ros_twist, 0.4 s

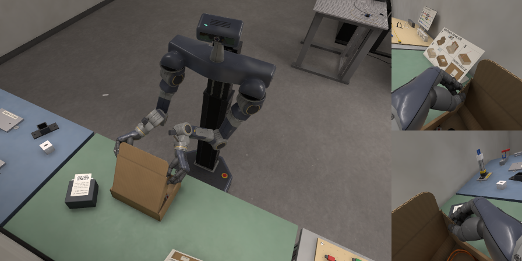R 552 -213 207, 82 27 -50, 35 -93 7, 0, tips 22 41 124, 29 56 127, 7 52 124, -10 43 55, -22 42 51. L 551 31 206, 83 -26 -49, -34 -94 -8, 0, tips 24 -42 123, 28 -57 127, 6 -51 123, -10 -43 56, -22 -42 51. Base. Camera 1011 306 1174, -61 -23 -76, -43 90 7

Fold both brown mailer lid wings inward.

right_twist: {linear: {x: -0.050, y: -0.001, z: -0.061}, angular: {x: 0.01, y: -0.14, z: -0.01}}
right_gripper: {position: 0.000}
right_thumb: {thumb_x: 0.000, thumb_y: 0.000, thumb_z: 0.000}
right_index: {index_x: 0.000, index_y: 0.000, index_z: 0.000}
right_middle: {middle_x: 0.000, middle_y: 0.000, middle_z: 0.000}
right_ring: {ring_x: 0.000, ring_y: 0.000, ring_z: 0.000}
right_little: {little_x: 0.000, little_y: 0.000, little_z: 0.000}
left_twist: {linear: {x: -0.051, y: -0.001, z: -0.061}, angular: {x: 0.01, y: -0.13, z: -0.01}}
left_gripper: {position: 0.000}
left_thumb: {thumb_x: 0.006, thumb_y: -0.004, thumb_z: -0.002}
left_index: {index_x: 0.004, index_y: -0.004, index_z: 0.002}
left_middle: {middle_x: 0.001, middle_y: -0.002, middle_z: 0.002}
left_ring: {ring_x: 0.000, ring_y: 0.000, ring_z: 0.000}
left_little: {little_x: 0.000, little_y: 0.000, little_z: 0.000}
cmd_vel: {linear: {x: 0.000, y: 0.000}, angular: {z: 0.000}}
